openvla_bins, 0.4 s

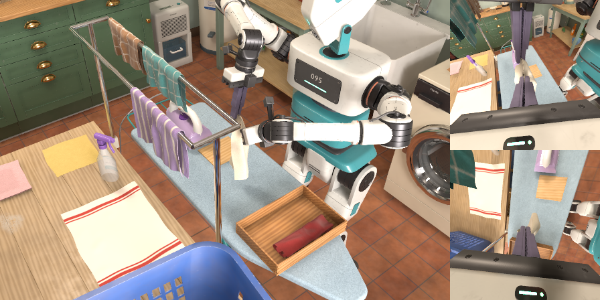R 34 -116 1522, -16 81 56, 80 -22 56, 2. L 67 -58 1493, -33 -3 94, 91 -27 31, 2. Base. Camera 2102, -1 -76 -66

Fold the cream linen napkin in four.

128 128 128 128 128 128 6 134 129 122 99 122 117 6 128 128 128
